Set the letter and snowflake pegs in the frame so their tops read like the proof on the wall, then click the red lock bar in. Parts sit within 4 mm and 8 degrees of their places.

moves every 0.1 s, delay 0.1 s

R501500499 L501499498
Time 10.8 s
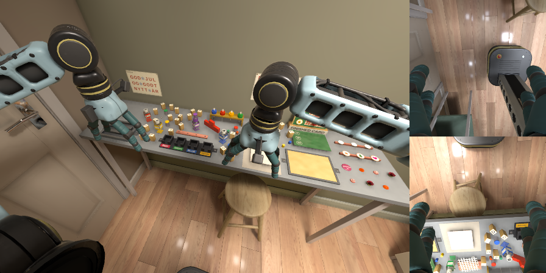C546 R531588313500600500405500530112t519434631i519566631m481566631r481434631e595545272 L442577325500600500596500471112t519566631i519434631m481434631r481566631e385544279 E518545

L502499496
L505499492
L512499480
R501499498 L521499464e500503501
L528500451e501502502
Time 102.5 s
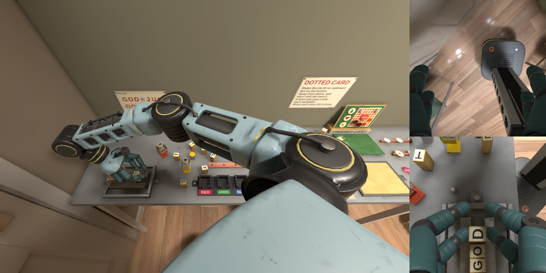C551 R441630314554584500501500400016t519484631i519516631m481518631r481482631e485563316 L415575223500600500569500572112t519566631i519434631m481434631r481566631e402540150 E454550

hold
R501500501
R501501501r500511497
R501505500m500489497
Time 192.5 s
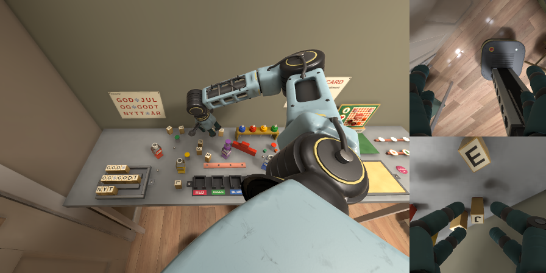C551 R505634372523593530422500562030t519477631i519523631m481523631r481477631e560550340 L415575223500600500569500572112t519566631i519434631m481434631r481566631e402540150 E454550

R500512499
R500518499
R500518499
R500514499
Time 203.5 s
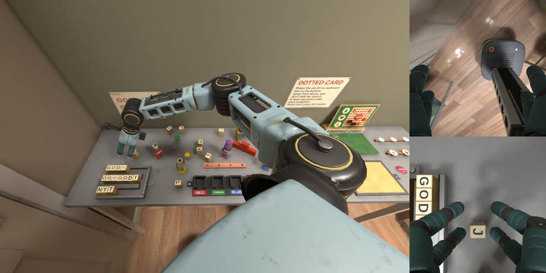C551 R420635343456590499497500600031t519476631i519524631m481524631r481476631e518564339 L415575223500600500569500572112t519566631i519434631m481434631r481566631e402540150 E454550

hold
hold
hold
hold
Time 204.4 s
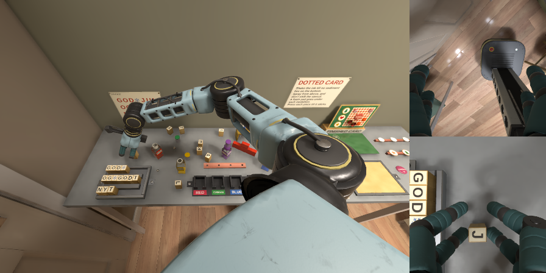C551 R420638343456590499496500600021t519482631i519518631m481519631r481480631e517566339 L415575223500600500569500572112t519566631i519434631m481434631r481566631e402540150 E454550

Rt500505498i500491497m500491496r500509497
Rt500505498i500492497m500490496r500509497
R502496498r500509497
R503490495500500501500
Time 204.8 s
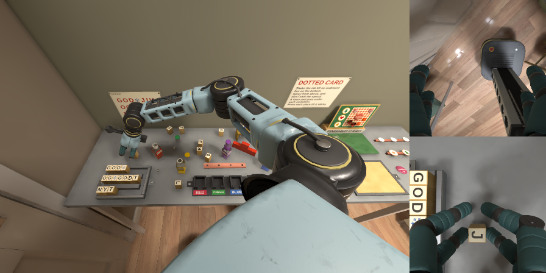C551 R420638343456590499496500600007t519487629i519510629m481517631r481481631e517566339 L415575223500600500569500572112t519566631i519434631m481434631r481566631e402540150 E454550

R505475482500500502500
R507461468500500503500t500496502i500507503m500499501r500503501e513481507
R510450454500501504500e516476508
R511449448500501504500r500504500e516476507
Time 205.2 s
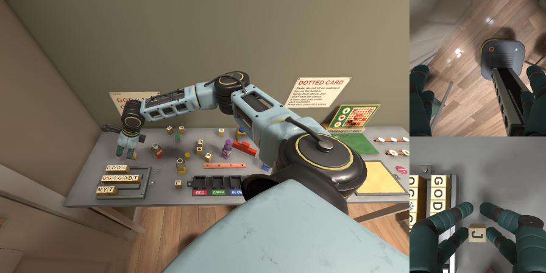C551 R421630337454589499497500600010t519486630i519512630m481518631r481481632e520563340 L415575223500600500569500572112t519566631i519434631m481434631r481566631e403540150 E454550

R510465456500501504500r500505499e509484504
R507487470m500496499
R504514485r500505499
R502531494r500505498
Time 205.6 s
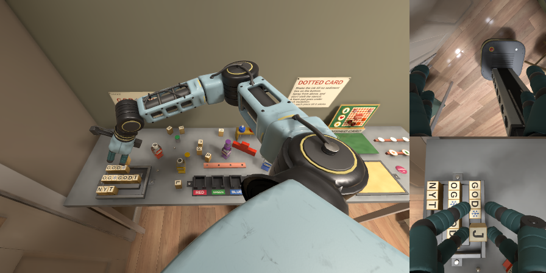C551 R423620325451587500498499600016t519484631i519516631m481519632r481482632e524557342 L415575223500600500569500572112t519566631i519434631m481434631r481566631e402540150 E454550

R502534498m500495498
R502526499m500494498r500506498
R502515499
Rm500493498
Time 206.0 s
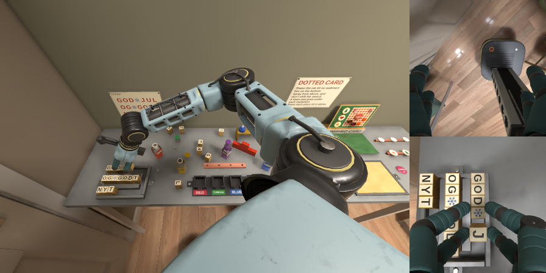C551 R424629324451587499498499600016t519484631i519516631m481519632r481482632e523562341 L415575223500600500569500572112t519566631i519434631m481434631r481566631e403540150 E454550

Rr500506498
Rr500507498
Rm500492497
hold
Rm500491497
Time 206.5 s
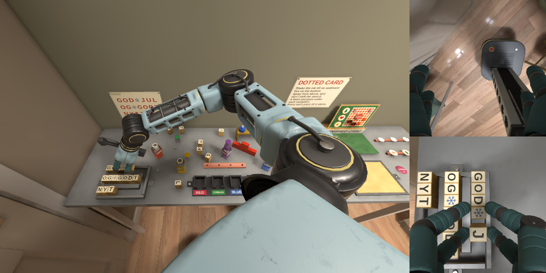C551 R424631324451587499498500600016t519484631i519516631m481518632r481482632e523562341 L415575223500600500569500572112t519566631i519434631m481434631r481566631e402540150 E454550

R500500499r500508497
R500502499m500491497
R500506499
R500510500r500509497
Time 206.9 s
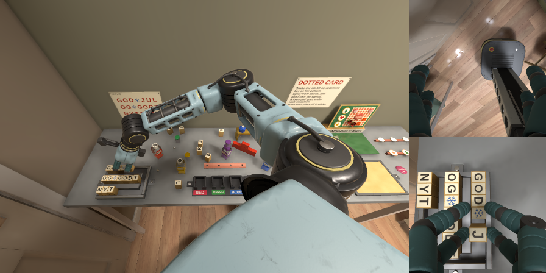C551 R424631324451587499498500600016t519484631i519516631m481518631r481482632e523563341 L415575223500600500569500572112t519566631i519434631m481434631r481566631e402540150 E454550

R500513500m500490497
R499512500
R497509499
R496506499m500489496r500510497
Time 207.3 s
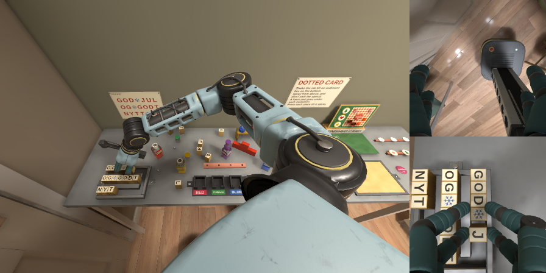C551 R423634324451587499498499600016t519484631i519516631m481518631r481482631e522564340 L415575223500600500569500572112t519566631i519434631m481434631r481566631e402540150 E454550

hold
R498501500
R499499500m500489496r500511496
Rm500488496
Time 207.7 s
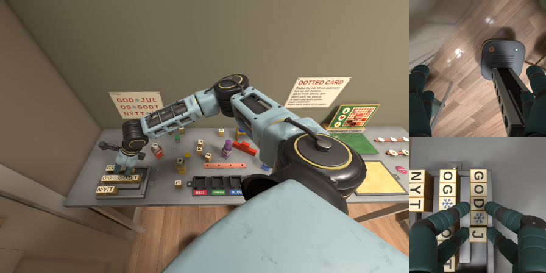C551 R422636323451587499498499600016t519484631i519516631m481518631r481482631e521565340 L415575223500600500569500572112t519566631i519434631m481434631r481566631e402540150 E454550

hold
hold
Rt500494500i500506500m500494497r500505497
Rt500492500i500508500m500497497r500502497
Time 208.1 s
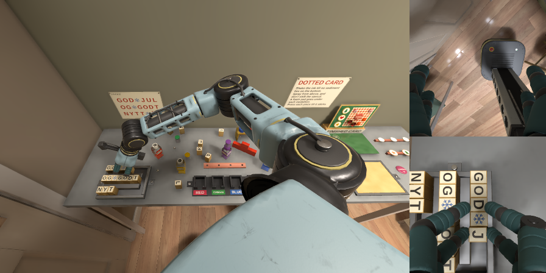C551 R422636324451587499498499600016t519484631i519516631m481517631r481482631e520565340 L415575223500600500569500572112t519566631i519434631m481434631r481566631e402540150 E454550

Rm500498497r500501497
Rm500499498r500501498
Rm500500499r500500499
Rm500501500
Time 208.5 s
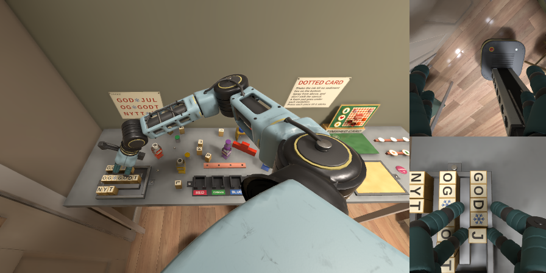C551 R421636324451587499498499600031t519476631i519523631m481518629r481481629e520565340 L415575223500600500569500572112t519566631i519434631m481434631r481566631e402540150 E454550

Rm500502500r500499500
Rm500502500r500498500
Rm500503501r500497501
Rm500503502r500496502
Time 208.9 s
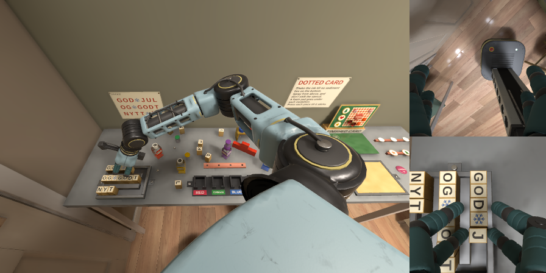C551 R422636324451587499498499600032t519476631i519524631m481520629r481480629e520565340 L415575223500600500569500572112t519566631i519434631m481434631r481566631e402540150 E454550

R501499500m500503502
R501498500m500502501
R501498500r500496501
R501495500
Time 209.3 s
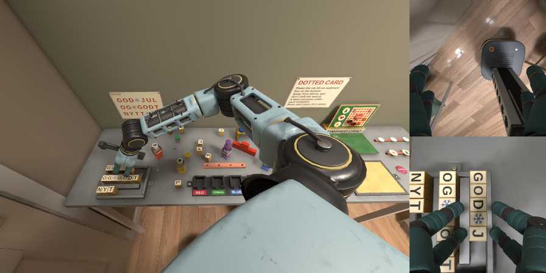C551 R422636324451587499498500600032t519476631i519524631m481523631r481478631e520565340 L415575223500600500569500572112t519566631i519434631m481434631r481566631e402540150 E454550

R502490500500497500500
R508475502500487500500
R515459504500474499500r500500501
R524446507500457499500r500501500
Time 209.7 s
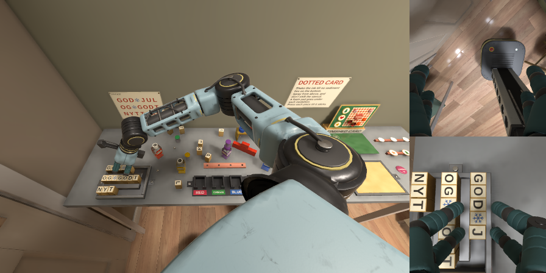C551 R422633324451587498494499600032t519476631i519524631m481524631r481475631e521564340 L415575223500600500569500572112t519566631i519434631m481434631r481566631e403540150 E454550

R531438511500443498500
R537435512500434499500e514481504
R539434513500429499500e500479502
R541438513500427499500
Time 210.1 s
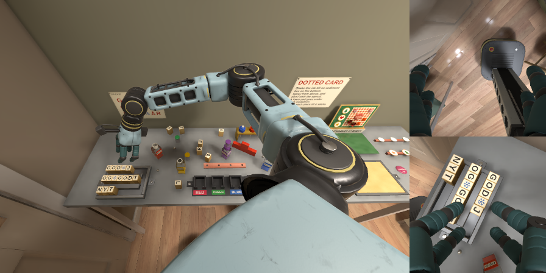C551 R430616327461589475446499584032t519476631i519524631m481524631r481476631e528558343 L415575223500600500569500572112t519566631i519434631m481434631r481566631e402540150 E454550

R542446514500426499500
R543460515500426499500
R544476517501426499500
R544488519501427499500e476492495
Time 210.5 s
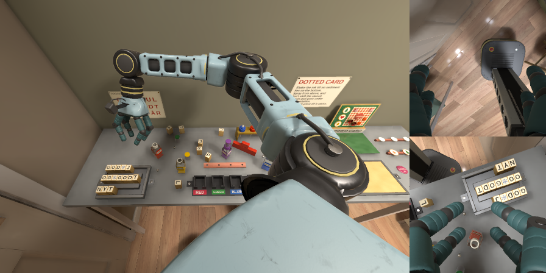C551 R444598331489589456402499521032t519476631i519524631m481524631r481476631e525552342 L415575223500600500569500572112t519566631i519434631m481434631r481566631e402539150 E454550

R544495520502427499500e483486495
R543498521502427499500e489475496
R543500522502427500500e499464496
R542499524502427500500e505461497
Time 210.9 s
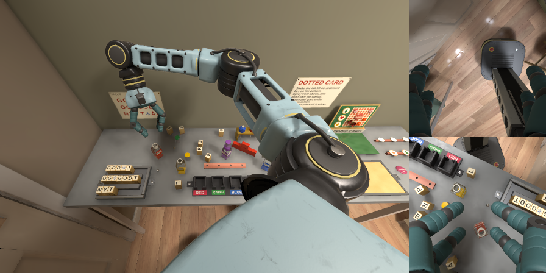C551 R458596337523590463416499445032t519476631i519524631m481524631r481476631e521549341 L415575223500600500569500572112t519566631i519434631m481434631r481566631e402540150 E454550

R542499526501427500500e515465498
R542499527501427500500e524476501
R541500527501427500500e534485503
R538502527501427501500e543493504
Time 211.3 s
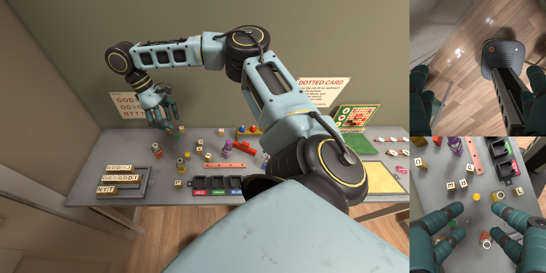C551 R471596346540591491480499402032t519476631i519524631m481524631r481476631e525538341 L415575223500600500569500572112t519566631i519434631m481434631r481566631e403540150 E454550

R536506526500427501500e551499503
R534518526500428501500e557507501
R533533524500429501500e563520499
R531547522500431500500
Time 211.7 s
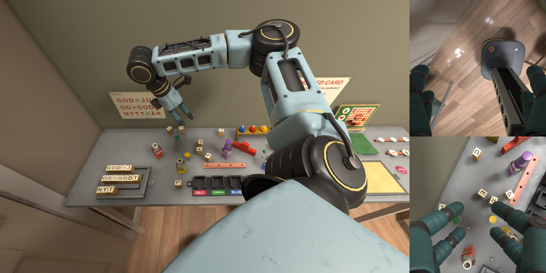C551 R482598356533592522556500417032t519476631i519524631m481524631r481476631e540537342 L415575223500600500569500572112t519566631i519434631m481434631r481566631e402540150 E454550

R528552519499436500500
R522545514499450500500
R514532509500466500500
R507517504500482501500
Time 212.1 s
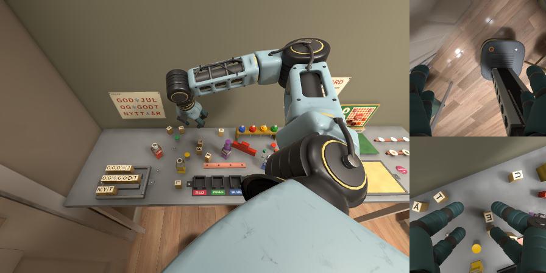C551 R490613363511592537596500473032t519476631i519524631m481524631r481476631e559545340 L415575223500600500569500572112t519566631i519434631m481434631r481566631e402540150 E454550

hold
hold
hold
hold
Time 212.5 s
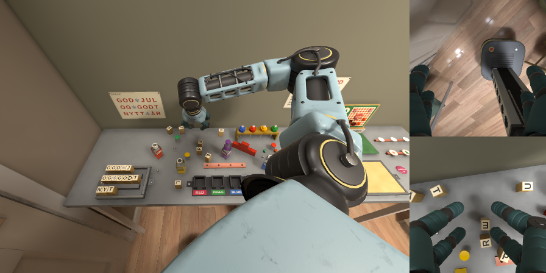C551 R492617364504592538599500489032t519476631i519524631m481524631r481476631e564547339 L415575223500600500569500572112t519566631i519434631m481434631r481566631e402540150 E454550

hold
hold
B501499500
hold
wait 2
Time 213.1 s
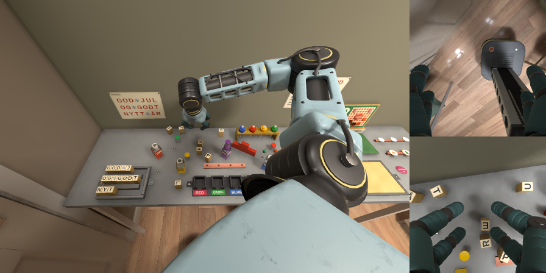C551 R492617364504592538599500488032t519476631i519524631m481524631r481476631e564547339 L415575223500600500569500572112t519566631i519434631m481434631r481566631e402540150 E454550

hold
hold
R506499502502500500500
R515500506506500499500
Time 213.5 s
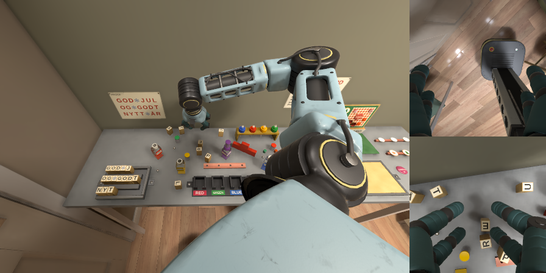C551 R492617364504592538599500488032t519476631i519524631m481524631r481476631e564547339 L415575223500600500569500572112t519566631i519434631m481434631r481566631e402540150 E454550

R534503515513500498500
R552508522520500498500
R564521528525500497500
R567533528527500497500
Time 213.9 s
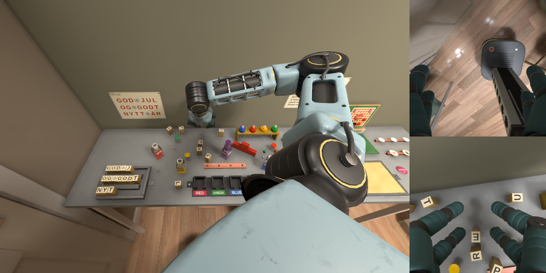C551 R500618368505588548599500489032t519476631i519524631m481524631r481476631e571550336 L415575223500600500569500572112t519566631i519434631m481434631r481566631e402540150 E454550

R554535523522499497500
R537529515516499498500
R520518507
R510509502504500499500
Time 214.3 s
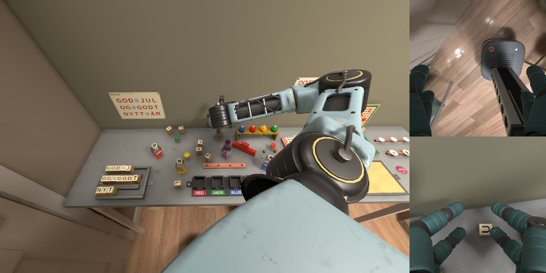C551 R517627377507573568599501489032t519476631i519524631m481524631r481476631e582556328 L414575223500600500569500572112t519566631i519434631m481434631r481566631e402540150 E454550

R504503500
hold
hold
hold
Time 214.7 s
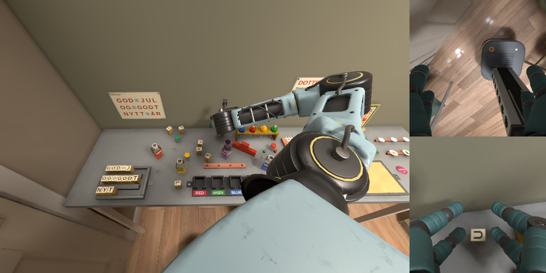C551 R520630378507571570599500489032t519476631i519524631m481524631r481476631e583556327 L414575223500600500569500572112t519566631i519434631m481434631r481566631e402540150 E454550

hold
hold
R499499499
hold
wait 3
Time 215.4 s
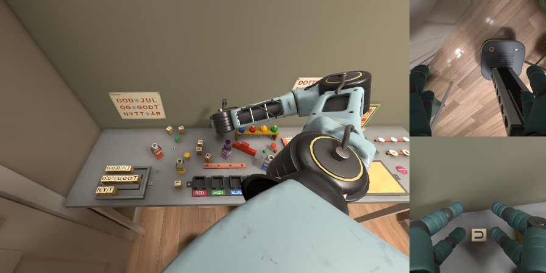C551 R519630378507571570599500489032t519476631i519524631m481524631r481476631e582556328 L414575223500600500569500572112t519566631i519434631m481434631r481566631e402540150 E454550

R501502499
R501506499
R501513499
R501518500
R501518500
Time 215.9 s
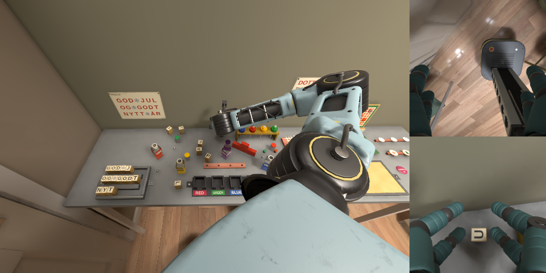C551 R519632378507571570599500489032t519476631i519524631m481524631r481476631e582556328 L414575223500600500569500572112t519566631i519434631m481434631r481566631e402540150 E454550

R501514499
hold
hold
hold
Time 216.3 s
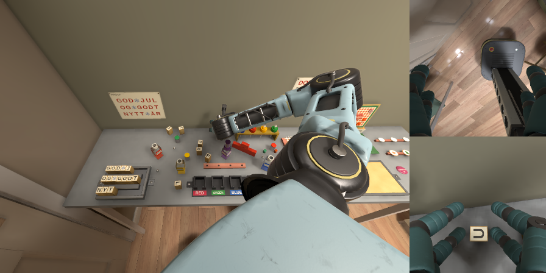C551 R520636378507571570599500489032t519476631i519524631m481524631r481476631e579556330 L414575223500600500569500572112t519566631i519434631m481434631r481566631e402540150 E454550

hold
Rt500505500i500495500m500495500r500505500
hold
Rt500505500i500495500m500495500r500505500
Ri500497499m500497499r500503499
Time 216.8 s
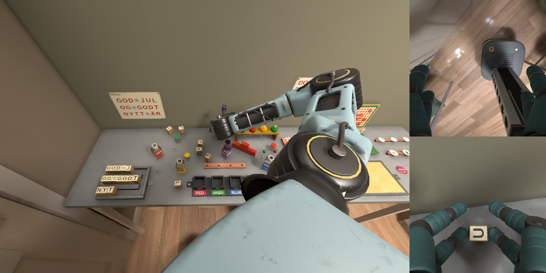C551 R520636378507571570599500489024t519480631i519520631m481520631r481480631e579556330 L414575223500600500569500572112t519566631i519434631m481434631r481566631e402540150 E454550

Rt500505499i500492498m500492498r500508498
Rt500506498i500490497m500490497r500510497
R500497499500501500500m500490497r500510497
R499493498500502500500t500498500i500503501m500499500r500501500
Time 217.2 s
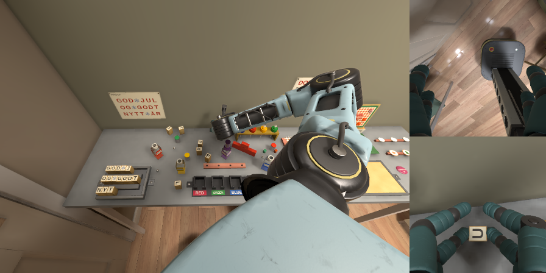C551 R520636378507571570599500489010t519486630i519512629m481518631r481482631e579556330 L414575223500600500569500572112t519566631i519434631m481434631r481566631e402540150 E454550

R490480494498509501500t500497501i500506502
R476464486495521501500r500502500
R459449476492536503500t500499501m500498500
R443440466489549505500m500497500r500503500
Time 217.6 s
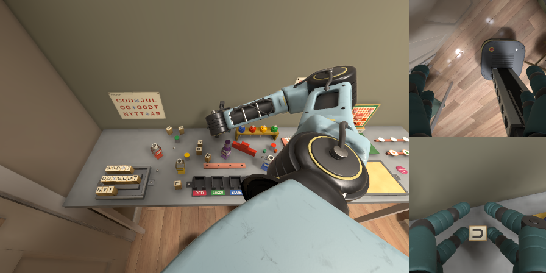C551 R516630376515573567597501477016t519484630i519516631m481519631r481481631e577555332 L414575223500600500569500572112t519566631i519434631m481434631r481566631e402540150 E454550

R433441458487557507500
R428449452487562509500m500496499r500504499
R426463448488563512500m500496499r500504499e410486513
R426479446490564514500e420493504
